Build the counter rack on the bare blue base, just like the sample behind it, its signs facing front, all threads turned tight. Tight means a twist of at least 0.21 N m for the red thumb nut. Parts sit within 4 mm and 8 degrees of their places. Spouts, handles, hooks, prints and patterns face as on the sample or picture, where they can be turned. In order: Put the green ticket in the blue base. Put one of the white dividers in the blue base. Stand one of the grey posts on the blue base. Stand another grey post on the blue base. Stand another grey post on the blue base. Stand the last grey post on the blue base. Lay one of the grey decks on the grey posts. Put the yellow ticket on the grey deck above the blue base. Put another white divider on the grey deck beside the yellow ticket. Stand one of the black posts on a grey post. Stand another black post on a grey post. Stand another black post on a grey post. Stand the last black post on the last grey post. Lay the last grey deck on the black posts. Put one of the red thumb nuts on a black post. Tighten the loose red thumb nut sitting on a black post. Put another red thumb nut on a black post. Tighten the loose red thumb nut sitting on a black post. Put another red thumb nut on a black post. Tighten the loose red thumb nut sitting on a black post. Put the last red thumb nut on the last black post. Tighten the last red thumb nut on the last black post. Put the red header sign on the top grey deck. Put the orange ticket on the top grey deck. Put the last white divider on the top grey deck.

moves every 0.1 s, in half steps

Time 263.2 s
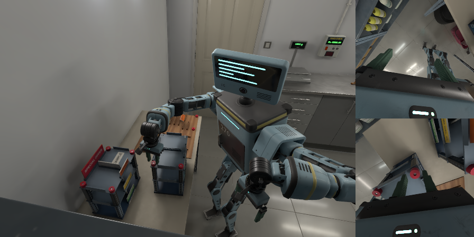C536 R468695417500600500405500530039e497650488 L570683349500600499463501593110e645629333

R500500500500392500500
R498500500500392500500
R500500500500392500500
R500502500500396500500
R500504500500414500500
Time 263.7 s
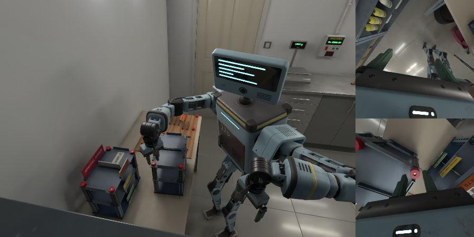C536 R468695418500600500424500435039e497650488 L570683349500600499463501593110e645629333

R500508500500438500500
R500516500500468500500
R500522500500490500500
R500516500
R500506500500500500461
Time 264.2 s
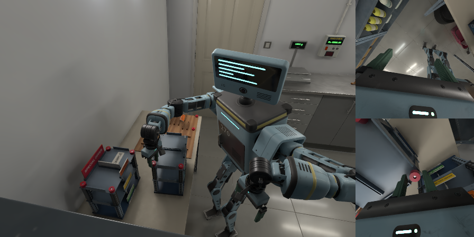C536 R468699418501600500446500416039e497652489 L570683349500600499463501593110e645629333

hold
hold
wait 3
R500504500
R500508500500504500500
R500508500500524500500
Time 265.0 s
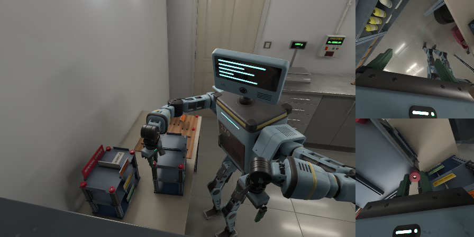C536 R468699418500600500445500417027e497652489 L570683349500600499463501593110e645629333

R500508500502546500500
R500508500500574500500
R500508500500598500500
R500508500500608498500
R500508500500608498500
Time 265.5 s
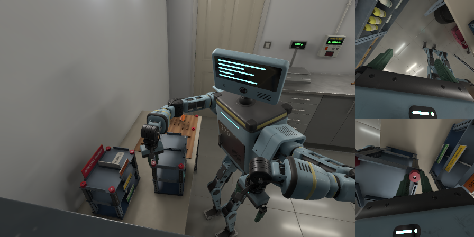C536 R468699417500600500403500474027e497652489 L570683349500600499463501593110e645629333

R500508500500608500500
R500508500500608500500
R500508500500608498500
R500508500500610498500
R500508500500610498500
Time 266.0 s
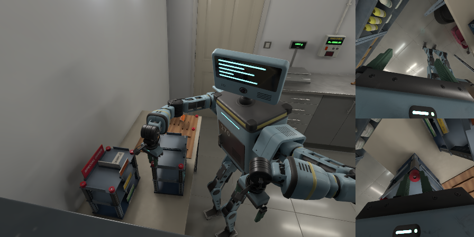C536 R468699418500600500427500568027e497652489 L570683349500600499463501593110e645629333

R500508500500608498500
R500508500500608498500
R500508500500608500500
R500508500500608500500
R500508500498610498500
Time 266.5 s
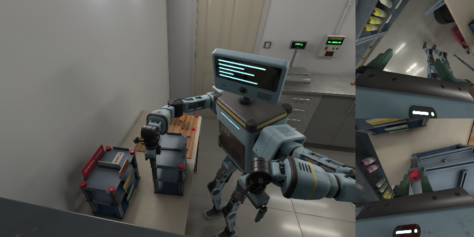C536 R468699418500600501519500598027e497653488 L570683349500600499463501593110e645629333

R500508500498610498500e498514502
R500508500500608500500
R500508498500608500500
R500508498498604500500
R500508500498584500500
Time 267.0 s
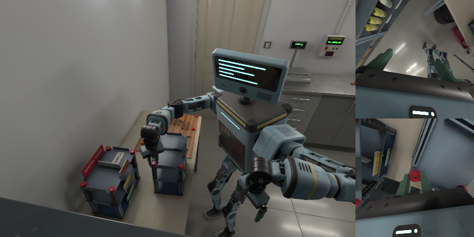C536 R468699418500600501589500545027e497654488 L570683349500600499463501593110e645629333

R500508500500560500500
R498508500500536500500
R498508500500518500510
R498508500500508500506
hold
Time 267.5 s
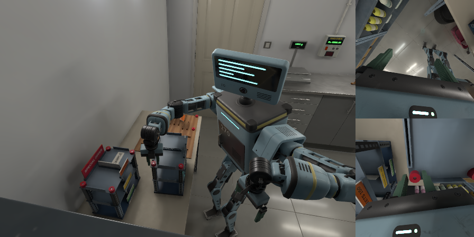C536 R468700418500600501600500506033e497655488 L570683349500600499462501593110e645630333

hold
R502496500
R502484500
R500470500500498500500
R500476500500478500500
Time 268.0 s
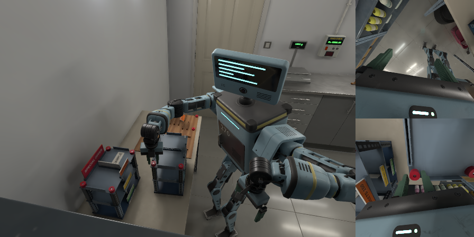C536 R468696418500600500600500506033e497653488 L570683349500600499463501593110e645629333

R500490500500454500500
R500498500500426500500
R500498500500404500506
R500500500500394500500
R500500500500392500500
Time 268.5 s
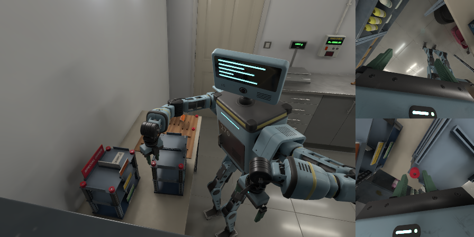C536 R468695418500600500570500571039e497651488 L570683349500600499463501593110e645629333

R500502500500392500500
R500502500500392500500
R500500500500392500500
R498500500500392500500
R500500500500392500500
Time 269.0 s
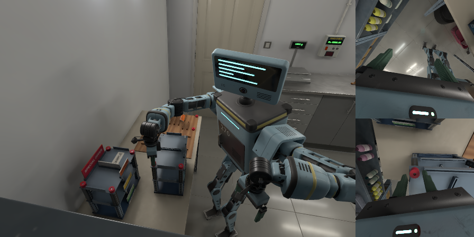C536 R468695418501600500476500597039e497651488 L570683349500600499463501593110e645629333

R500502500500392502500
R500500500500392502500
R500500500500392500500
R500500500500392500500
R500502500500392500500
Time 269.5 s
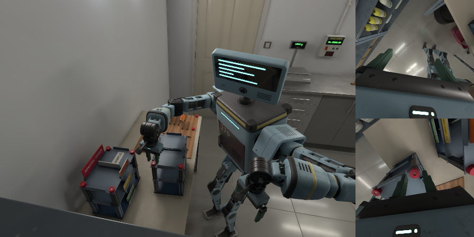C536 R468695418500600500408500539039e497651488 L570683349500600499463501593110e645629333

R500500500500392500500
R500500500500392500500
R500500500500392500500
R500502500500396500500
R500504498500416500500
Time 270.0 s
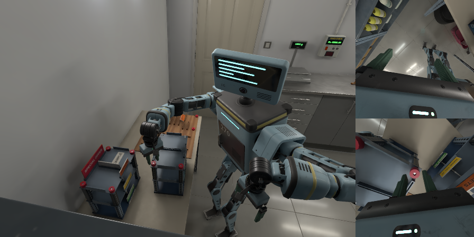C536 R468695418501600500424500435039e497650488 L570683349500600499463501593110e645629333

R500508500500440502500
R500516500500468500500
R500522500500490500500
R500518500500498500500
R500508500500500500461
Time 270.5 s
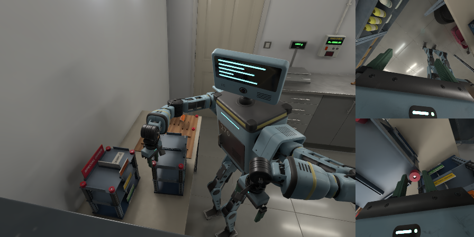C536 R468699418500600500446500416039e497652489 L570683349500600499463501593110e645629333

hold
hold
hold
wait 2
R500504500
R500506500500504500500
